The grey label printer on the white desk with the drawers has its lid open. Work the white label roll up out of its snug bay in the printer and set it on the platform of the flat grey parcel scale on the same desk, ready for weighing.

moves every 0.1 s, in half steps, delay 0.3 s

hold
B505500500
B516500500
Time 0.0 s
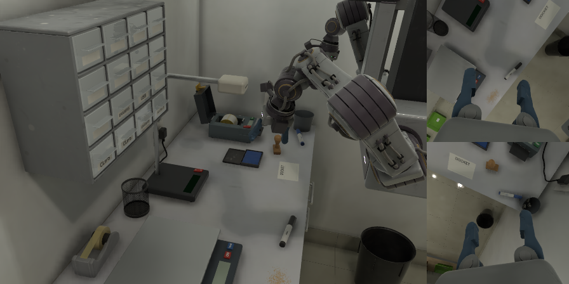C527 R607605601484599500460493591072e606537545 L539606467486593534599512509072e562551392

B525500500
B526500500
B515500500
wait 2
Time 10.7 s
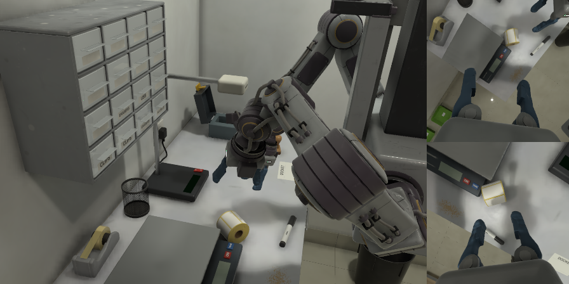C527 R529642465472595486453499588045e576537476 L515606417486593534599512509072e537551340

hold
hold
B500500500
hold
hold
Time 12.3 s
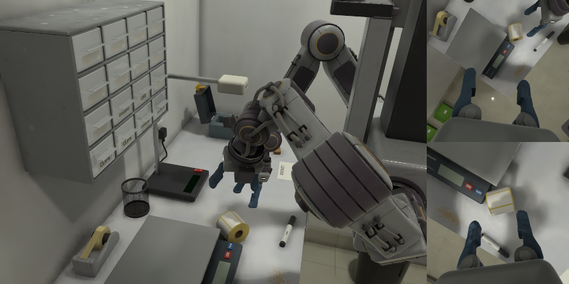C527 R526653463471594484451500587067e565544476 L514606414486593534599512509072e537551339

R485548493
R489534495
R495520496
hold
hold
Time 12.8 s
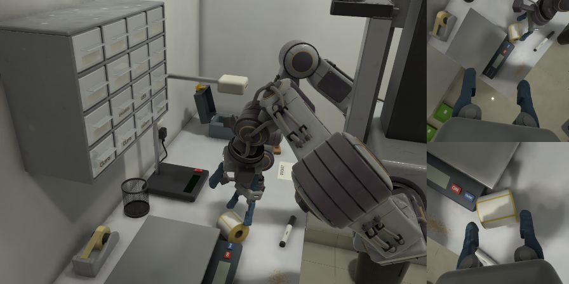C527 R522667462471594483451500587072e554556479 L514606414486593534599512509072e537551339

hold
R500500500500500500473
hold
hold
hold
hold
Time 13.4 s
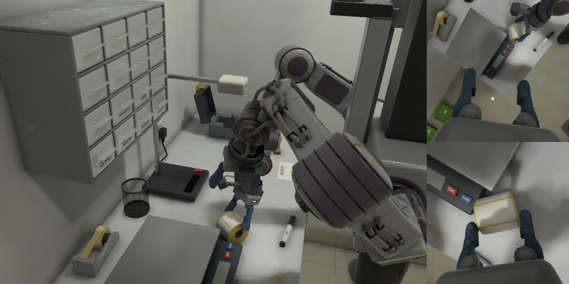C527 R522670462471594483451500587072e553559479 L514606414486593534599512509072e537551339

R500500500
hold
hold
R500496500
R500480500
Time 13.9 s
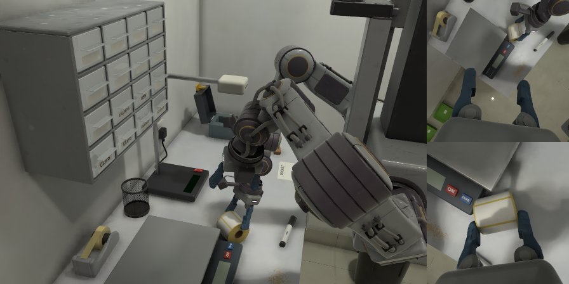C527 R522670462470594483451500587064e553559479 L514606414486593534599512509072e537551339

R500458500
R499424498
R495400496500498500500
R469400481500496500500
R440416462500494500500
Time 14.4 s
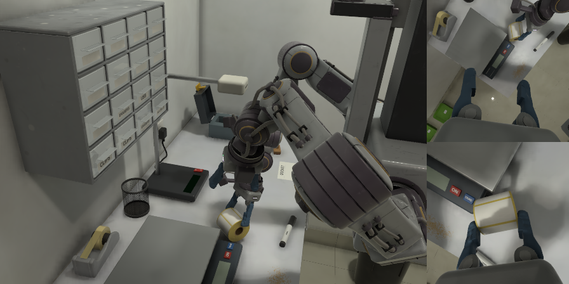C527 R522663462470594483451500587064e556554479 L514606414486593534599512509072e537551339

R410450444500492500500
R394476433498490501500e463534483
R387494429498488501500e443558497
R384500429500488503500e437574499
R381502428500490503500e438584486
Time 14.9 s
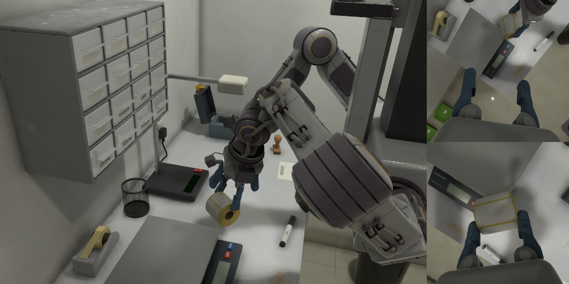C527 R509648454472594482447500584064e561548476 L514606414486593534599512509072e537551339

R387508429500490503500e441594474
R409526443e451594474
R437544462500494503500e463584473
R469550481e477560482
R487540492e487536489
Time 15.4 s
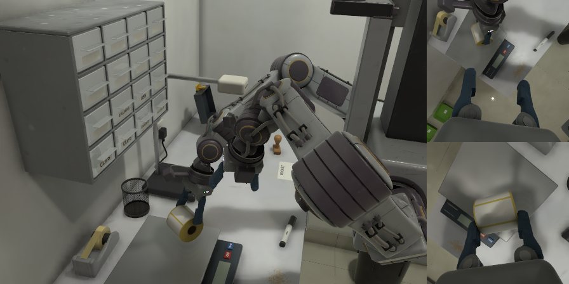C527 R485650438474594480440500580064e548567472 L514606414485593534599512509072e537551339

R496524498e495518496
Re499506498
hold
hold
hold
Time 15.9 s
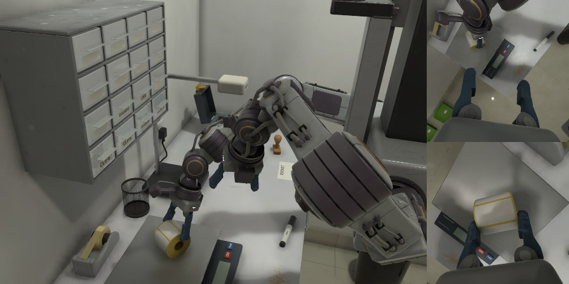C527 R481657436473594479439500579064e545575470 L514606414486593534599512509072e537551339

R498500501498500501510
hold
hold
hold
hold
hold
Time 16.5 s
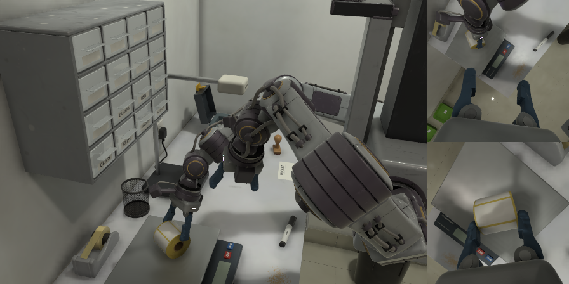C527 R480658436473594479439500579066e545575470 L514606414486593534599512509072e537551339

R500498500
R500484500
R501464502
R506436508
R512416516
R522406531
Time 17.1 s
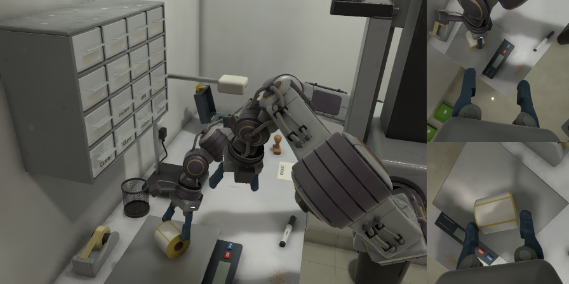C527 R480655436472594479439500579072e545573470 L514606414486593534599512509072e537551339

R532412541
R532430541
R526452533500500497500
R514474519
hold
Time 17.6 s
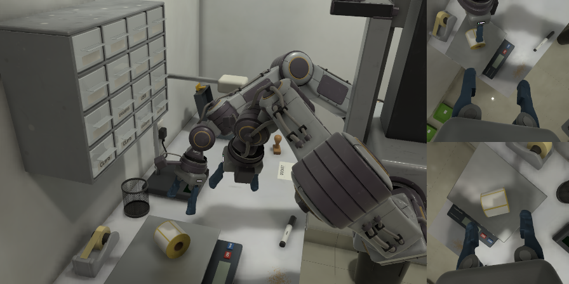C527 R484639441472594479439499579072e550562475 L514606414486593534599512509072e537551339

hold
hold
R500500500
hold
hold
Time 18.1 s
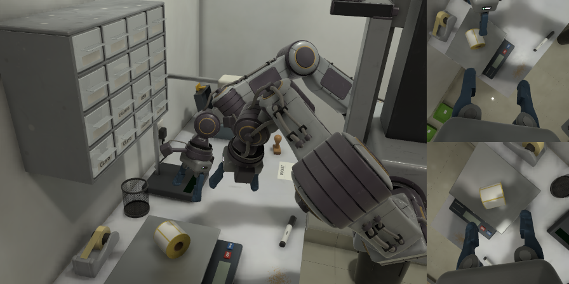C527 R487634445473594479439500579072e554556479 L514606414486593534599512509072e537551339

hold
hold
hold
hold
hold
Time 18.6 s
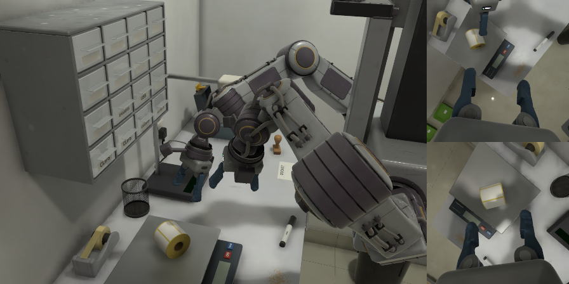C527 R487634445473594479439500579072e554557479 L514606414486593534599512509072e537551339

done
